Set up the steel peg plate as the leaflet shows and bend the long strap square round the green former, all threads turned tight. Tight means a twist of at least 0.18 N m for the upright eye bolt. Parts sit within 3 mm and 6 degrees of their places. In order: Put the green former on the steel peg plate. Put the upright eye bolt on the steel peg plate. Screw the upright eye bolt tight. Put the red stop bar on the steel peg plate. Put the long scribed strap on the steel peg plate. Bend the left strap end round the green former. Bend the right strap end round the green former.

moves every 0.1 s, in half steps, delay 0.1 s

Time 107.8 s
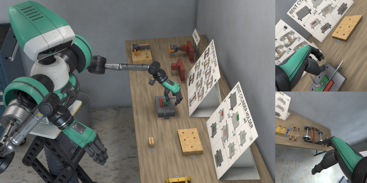C535 R456738496501600500594499467096t515488623i521606624m504606625r487607622l472604602e373749506 L537838697500600500405500531021t515471624i524435625m506434625r490460566l479461560e436796733

L475508473500460500500
L475508473500460500500
L476508471500460500500
L477510474499462502500
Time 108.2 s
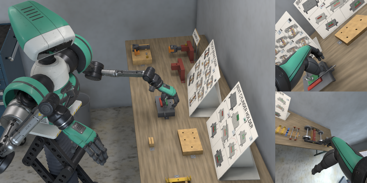C535 R456738496501600500594499467096t515488623i521606624m504606625r487607622l472604602e373749506 L532840691500600500400500499023t515472625i524435625m506434625r490460566l479461560e431804725

L480516477499464502500
L483524480500468500500
L488538486500482500500
L494546492
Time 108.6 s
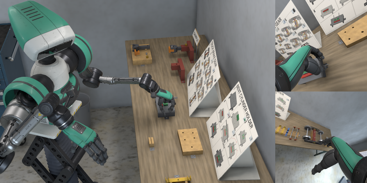C535 R456738496501600500594499467096t515488623i521606624m504606625r487607622l472604602e373749506 L528843686500600500403500475023t515472625i524435625m506434625r490460566l479461560e429809718

L498544499
L500532500
L500518500
hold
